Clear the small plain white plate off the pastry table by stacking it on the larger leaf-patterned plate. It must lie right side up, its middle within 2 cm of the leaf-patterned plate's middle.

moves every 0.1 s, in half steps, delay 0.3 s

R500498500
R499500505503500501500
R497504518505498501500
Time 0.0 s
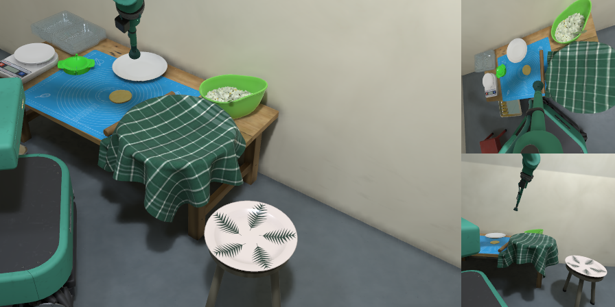C541 R440715595493589546579532449040e372591534

R494510541510494501500
R490514566516492500500
R488522588520490498500
R487528600521488497500
R484534609521488497500
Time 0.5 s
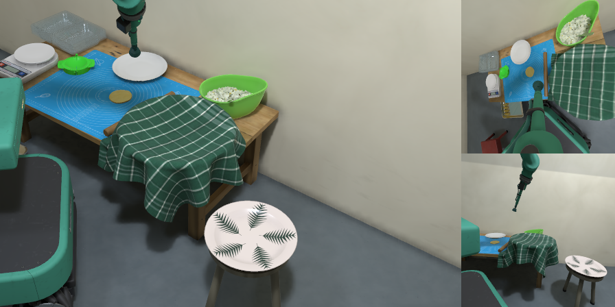C541 R439717602491586550581536453040e374592535

R484536609519490496500
R484538609513490495500
R484542609509490492500
R485546606504490491500
R486550603501490490500
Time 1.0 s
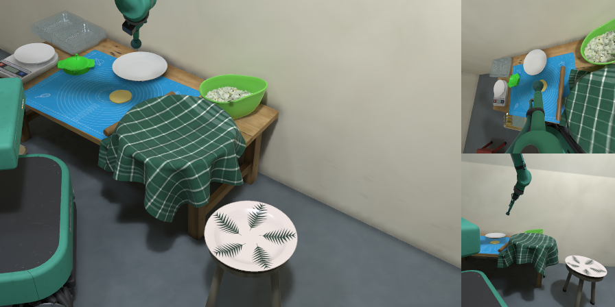C541 R436727633487577563586540469040e386602549

R486552603497490490500
R486558599493490488500
R487560593490490487500
R487562586486490487500
R489564576483490487500
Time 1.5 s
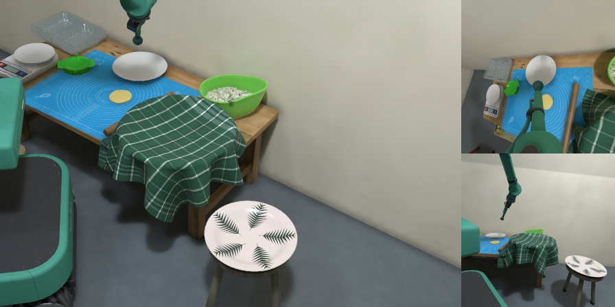C541 R432742662487580559592531478040e391615569

R490562566481492488500
R493560555482494489500
R495558547481494490500
R494558541479492491500
R495560535478492490500
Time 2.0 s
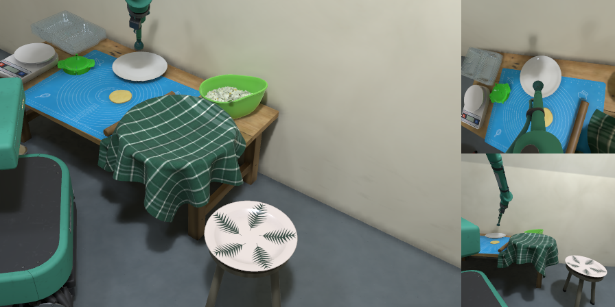C541 R430760682491590544597519482040e392630589

R495560528478494490500
R496554521481494490500
R501542513484494493500
R501528506490496494500
R499514503494500497500
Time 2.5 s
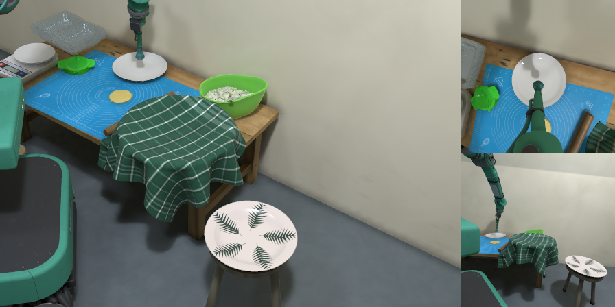C541 R429775691495597525599509486040e392646602

hold
hold
hold
hold
hold
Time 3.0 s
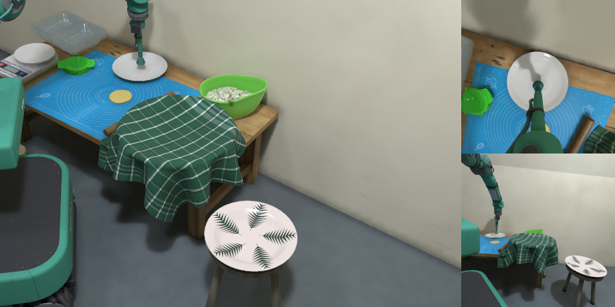C541 R429781692497599517599505487040e390656607

hold
R499494498
hold
hold
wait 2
R497506502
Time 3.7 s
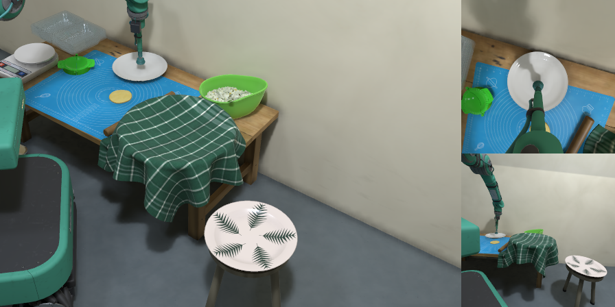C541 R429781692497599517599505487040e390655607

R494516506500498500460
R494526506
R496530505502500499500
R497528502
R498520501
R500514500
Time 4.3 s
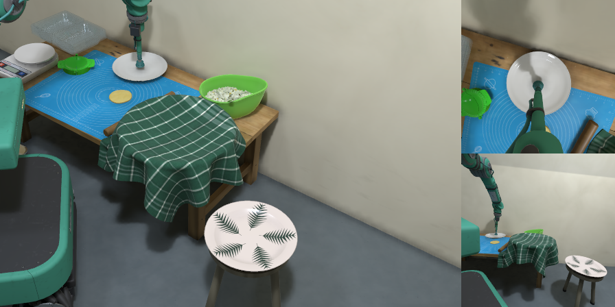C541 R428785693497599517599505488040e390659608

R499508498
hold
hold
R500492496
R501474495
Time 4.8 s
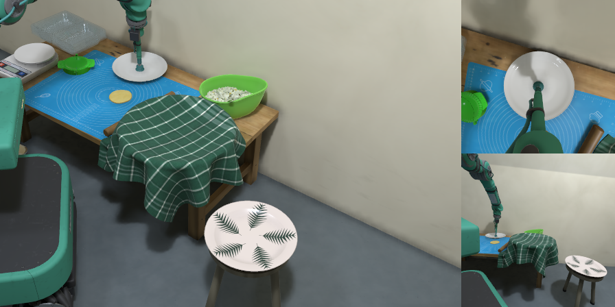C541 R427789694498599517599504488000e390663609

R508440493504502502500
R509412488506502503500
R513402479511502503500
R515408470515504505500
R520412463516504507500
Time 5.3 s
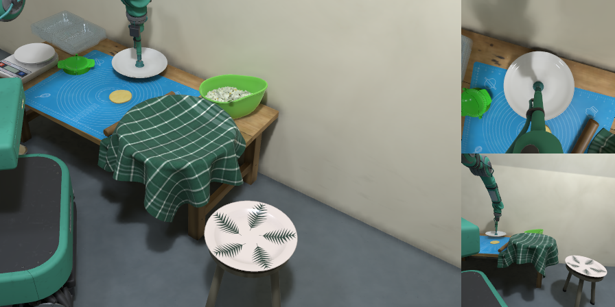C541 R428779692497598519599506487000e390653606

R527418454517506506500
R531420445516508504500
R538426430517510506500
R545432418519512505500
R551444405519514505500
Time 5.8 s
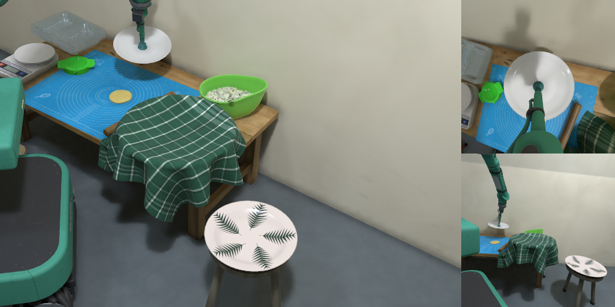C541 R434756680495594535598512483000e392629590

R555452399519516505500
R557464395521516504500
R557474395520518502500
R558482392517520502500
R560488391514520501500
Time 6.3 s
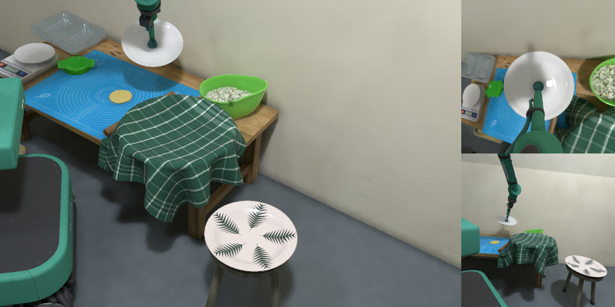C541 R448742654497585553594520473000e394614567

R560494391512520500500
R560498391504522500500
R559498390500524500500
R559498390497524499500
R561498390497524499500
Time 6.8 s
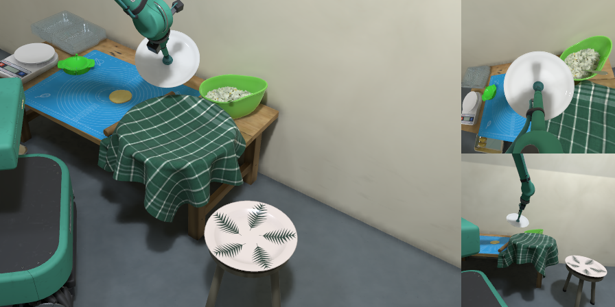C541 R463739624508577563587525458000e396610548

R561500390497524499500
R560500389500524500500
R560498389500524500500
R561498390499524498500
R561498390497524499500
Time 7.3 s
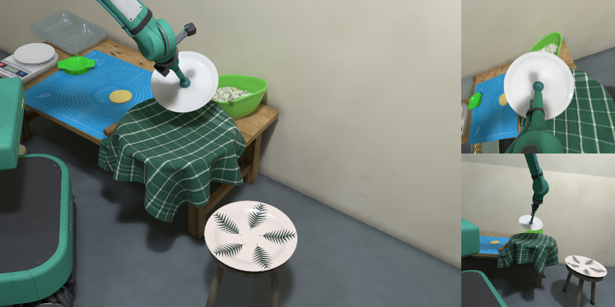C541 R479739593522578559576525440000e398609535

R560500389496524500500
R560500389494524501500
R561500390490524506500
R561504393484522509500
R559510394483522510500
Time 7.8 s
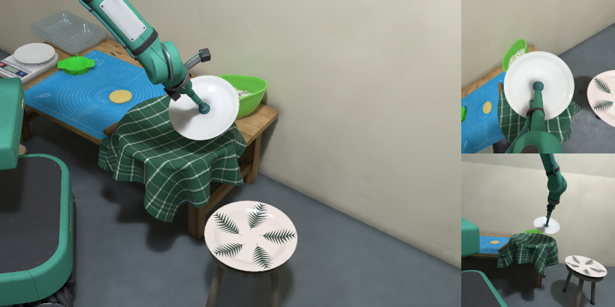C541 R495739562534579551560523424000e402610524

R558518397483522510500
R558528397482520513500
R558538397482520513500
R555552403482518513500
R549564414483516515500
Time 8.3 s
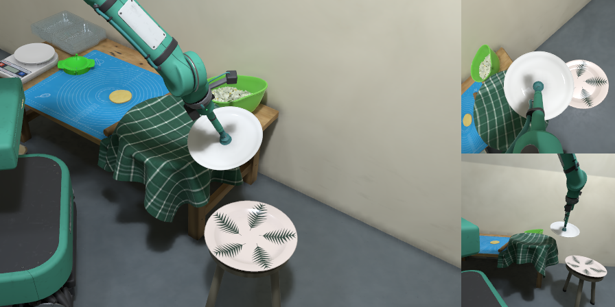C541 R508742536533588534543518412000e409612518

R543576427483514515500
R536584438484512512500
R528590449485510511500
R522592462488508511500
R517588474491504508500
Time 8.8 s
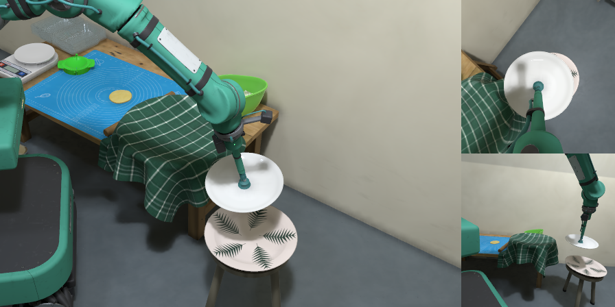C541 R522762509522597514526508404000e428633511

R510576485493502504500
R506556494
R505534497
R502518499
R502506499
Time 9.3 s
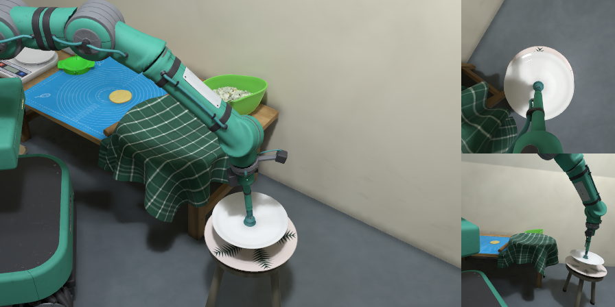C541 R525784502515599506522503402000e437653510

hold
R500498500
hold
hold
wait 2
R503500501
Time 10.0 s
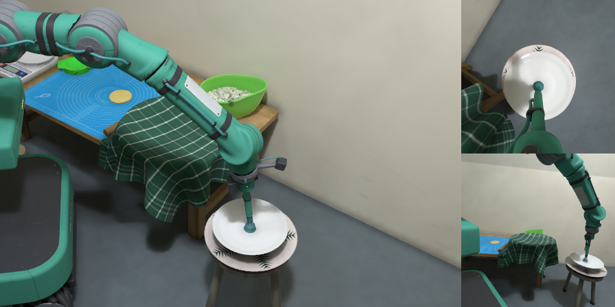C541 R526787502515599506522503402000e437655509

hold
R500498500
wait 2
R503506501
R504514502
R504520502
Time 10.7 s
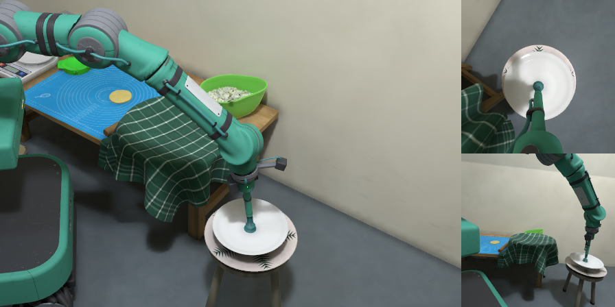C541 R526787502515599506522503402000e437655510

R504522502
R504522502
R503518501
R501514502
R501512502
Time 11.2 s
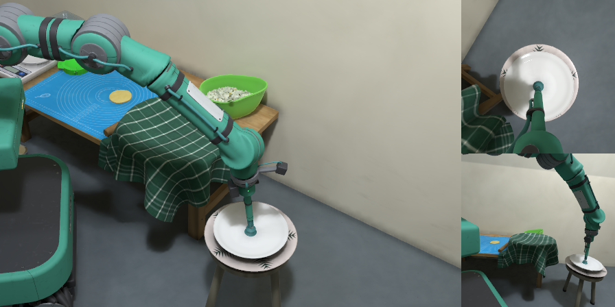C541 R527792503515599506522503402000e439660510

R503506501
R500504500
hold
hold
R500502500502502499530
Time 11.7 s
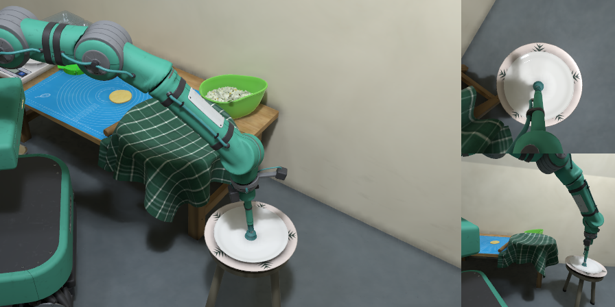C541 R527795503515599506522502402000e439663510

hold
R498500501502500499500
R498496501
R497488499
R497476499502500496500
R495458499508500493500
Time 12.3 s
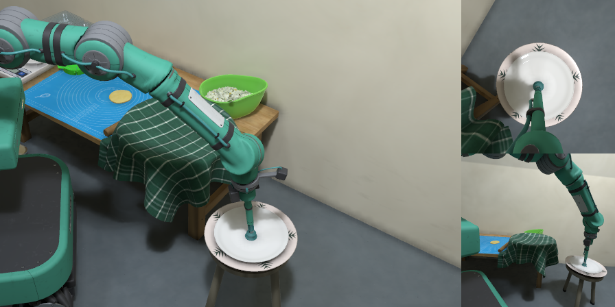C541 R527796503515599506522503402040e439662510

R488444500512500489500
R484430500514498485500
R476428502516498484500
R473428502518498483500
R470432504519498484500
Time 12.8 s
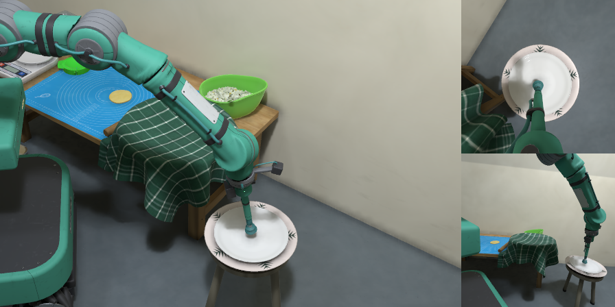C541 R525786503522597512522507403040e434649507

R468436505517498485500
R466440506517498485500
R464444502515498487500
R463448503515498487500
R470462504512498489500
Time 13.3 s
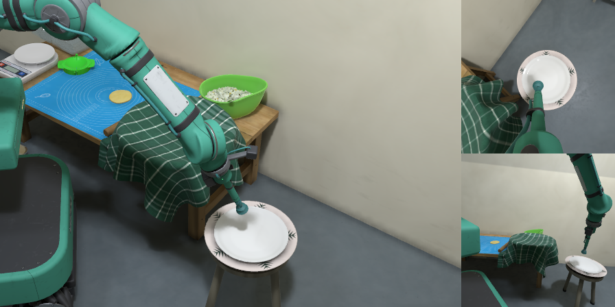C541 R518770504535590525525517405040e424634503

R480476502508500493500
R490488503503500498500
hold
hold
hold
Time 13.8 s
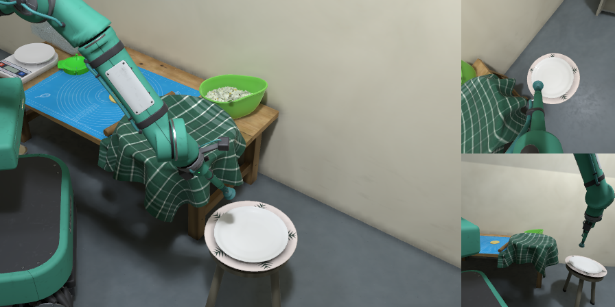C541 R510758505545582535528524407040e413625500

hold
hold
hold
R497496499
hold
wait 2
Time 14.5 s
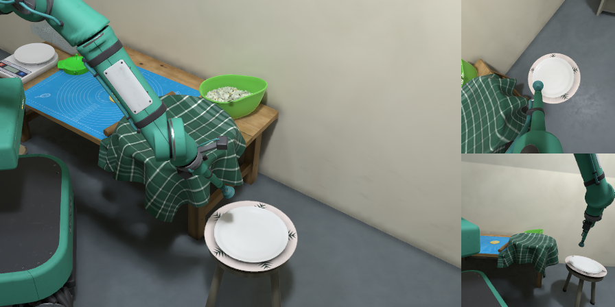C541 R510758505545582535528524407040e413625500

hold
hold
hold
hold
hold
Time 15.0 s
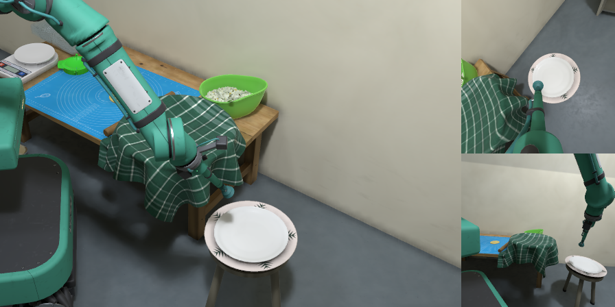C541 R509758505545582535528524407040e413625500

hold
hold
hold
hold
hold
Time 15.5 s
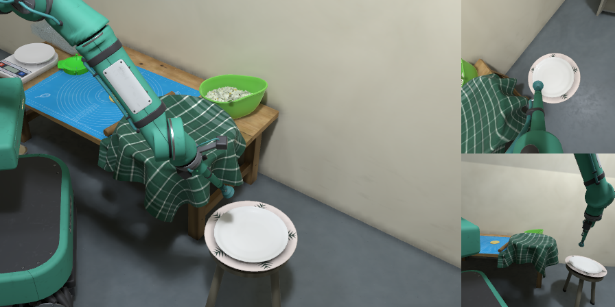C541 R509758505545582535528524407040e413625500

done
